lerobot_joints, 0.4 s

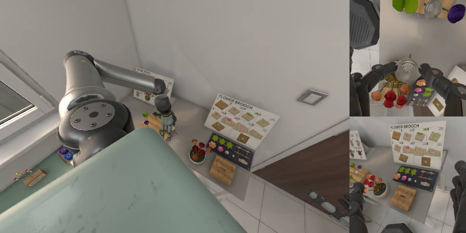R joints -10 49 26 131 -67 4 168, 474 -236 442, 55 71 -44, 68 -69 -24, 126, tips 0 -75 145, 23 74 147, 0 74 147, -23 74 147. L joints 82 88 -110 127 -57 -15 -34, 352 377 230, 13 -12 -98, 91 40 7, 30, tips 0 25 144, 23 -82 144, 0 -23 146, -23 -78 145. Torso joints 926. Base. Head 49 52. Camera 101 57 866, 40 46 -79, 76 -65 0
{"right_j1.pos": -10.3, "right_j2.pos": 48.7, "right_j3.pos": 25.9, "right_j4.pos": 131.0, "right_j5.pos": -67.1, "right_j6.pos": 4.1, "right_j7.pos": 168.1, "right_grip.pos": 100, "right_thumb_x.pos": 0.0, "right_thumb_y.pos": -75.3, "right_thumb_z.pos": 145.1, "right_index_x.pos": 23.0, "right_index_y.pos": 73.6, "right_index_z.pos": 146.7, "right_middle_x.pos": 0.0, "right_middle_y.pos": 73.6, "right_middle_z.pos": 146.7, "right_ring_x.pos": -23.0, "right_ring_y.pos": 73.6, "right_ring_z.pos": 146.7, "left_j1.pos": 82.3, "left_j2.pos": 87.9, "left_j3.pos": -109.9, "left_j4.pos": 126.9, "left_j5.pos": -56.9, "left_j6.pos": -15.1, "left_j7.pos": -33.6, "left_grip.pos": 24, "left_thumb_x.pos": 0.0, "left_thumb_y.pos": 25.4, "left_thumb_z.pos": 144.4, "left_index_x.pos": 23.0, "left_index_y.pos": -82.1, "left_index_z.pos": 143.7, "left_middle_x.pos": 0.0, "left_middle_y.pos": -22.6, "left_middle_z.pos": 145.8, "left_ring_x.pos": -23.0, "left_ring_y.pos": -77.5, "left_ring_z.pos": 144.8, "t1.pos": 926.3, "forward.pos": 0.0, "left.pos": 0.0, "turn_left.pos": 0.0, "pan.pos": 49.1, "tilt.pos": 52.0}

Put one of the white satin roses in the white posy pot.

{"right_j1.pos": -10.3, "right_j2.pos": 48.6, "right_j3.pos": 25.7, "right_j4.pos": 130.8, "right_j5.pos": -67.0, "right_j6.pos": 4.0, "right_j7.pos": 167.9, "right_grip.pos": 100, "right_thumb_x.pos": 0.0, "right_thumb_y.pos": -75.3, "right_thumb_z.pos": 145.1, "right_index_x.pos": 23.0, "right_index_y.pos": 73.6, "right_index_z.pos": 146.8, "right_middle_x.pos": 0.0, "right_middle_y.pos": 73.6, "right_middle_z.pos": 146.8, "right_ring_x.pos": -23.0, "right_ring_y.pos": 73.6, "right_ring_z.pos": 146.8, "left_j1.pos": 78.8, "left_j2.pos": 80.0, "left_j3.pos": -118.1, "left_j4.pos": 131.9, "left_j5.pos": -40.5, "left_j6.pos": -22.0, "left_j7.pos": -20.1, "left_grip.pos": 13, "left_thumb_x.pos": 0.0, "left_thumb_y.pos": 15.8, "left_thumb_z.pos": 141.7, "left_index_x.pos": 23.0, "left_index_y.pos": -81.8, "left_index_z.pos": 143.9, "left_middle_x.pos": 0.0, "left_middle_y.pos": -7.9, "left_middle_z.pos": 140.9, "left_ring_x.pos": -23.0, "left_ring_y.pos": -77.6, "left_ring_z.pos": 144.7, "t1.pos": 927.3, "forward.pos": 0.1, "left.pos": 0.2, "turn_left.pos": 0.0, "pan.pos": 49.0, "tilt.pos": 51.9}
